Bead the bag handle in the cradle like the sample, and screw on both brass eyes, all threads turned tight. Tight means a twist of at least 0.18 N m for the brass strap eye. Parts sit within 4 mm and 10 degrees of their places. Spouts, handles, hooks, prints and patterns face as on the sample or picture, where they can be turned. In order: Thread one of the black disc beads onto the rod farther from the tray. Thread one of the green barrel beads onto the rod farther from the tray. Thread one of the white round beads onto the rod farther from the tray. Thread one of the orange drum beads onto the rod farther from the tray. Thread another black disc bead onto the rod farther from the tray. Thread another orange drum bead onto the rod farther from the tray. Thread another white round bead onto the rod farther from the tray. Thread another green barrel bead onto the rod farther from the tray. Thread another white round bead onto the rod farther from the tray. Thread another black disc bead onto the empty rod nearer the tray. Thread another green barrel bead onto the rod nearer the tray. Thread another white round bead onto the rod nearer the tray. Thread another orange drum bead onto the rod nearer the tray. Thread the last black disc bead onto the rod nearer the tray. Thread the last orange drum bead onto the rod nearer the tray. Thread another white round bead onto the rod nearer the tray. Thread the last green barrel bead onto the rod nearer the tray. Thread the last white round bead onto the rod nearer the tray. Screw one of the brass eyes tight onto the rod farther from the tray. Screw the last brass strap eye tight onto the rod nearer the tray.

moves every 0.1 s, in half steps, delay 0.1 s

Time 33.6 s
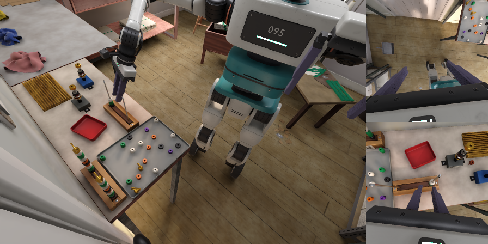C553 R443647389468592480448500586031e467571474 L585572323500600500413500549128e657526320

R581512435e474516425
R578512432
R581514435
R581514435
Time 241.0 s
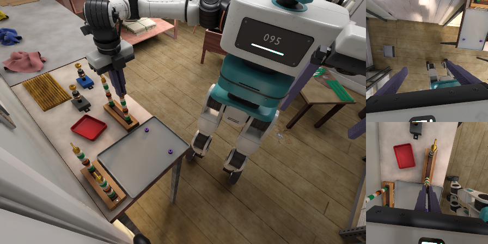C553 R453620370500600500569500573007e454576442 L577572309500600500413500549128e649526307

R500500500500500500500
hold
hold
hold
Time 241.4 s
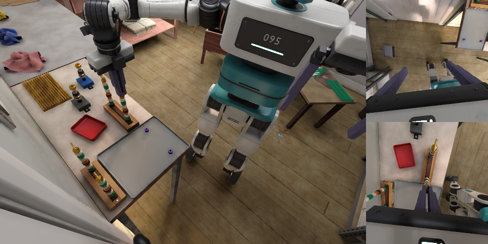C553 R453620370501600500567499575006e454576441 L577572309500600500413500549128e649526307

R497500500498506501534
hold
R497500500500508500500
hold
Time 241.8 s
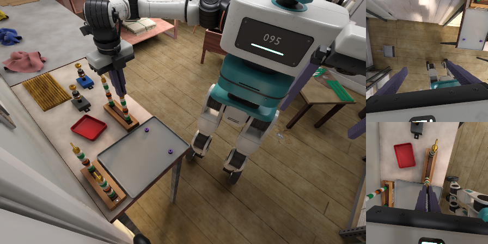C553 R453620370500600500566500575007e454576441 L577572309500600500413500549128e649526307

hold
hold
hold
hold
